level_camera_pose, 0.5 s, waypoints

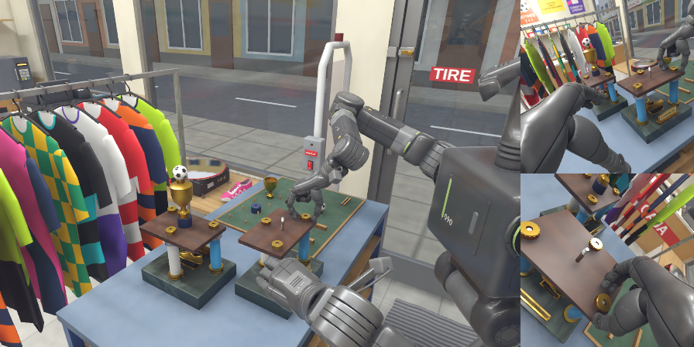R 125 504 853, 0 100 1, -94 0 35, 39, tips 14 19 125, 23 74 126, 6 73 126, -10 40 66, -21 39 59. L 71 469 519, 8 82 56, 66 38 -65, 96, tips 15 12 123, 21 -106 124, 4 -106 125, -13 -107 122, -28 -104 102. Base. Camera 1606, 0 40 91, 100 0 0
R531626463500600501406500535039t500500500i500500500m500500500r500500500l500500500 L518617380508582556566538435096t500500500i500500500m500500500r500500500l500500500 B500500500

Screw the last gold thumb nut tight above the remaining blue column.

R532626463500600500406500535039t501501500i501499500l500500499
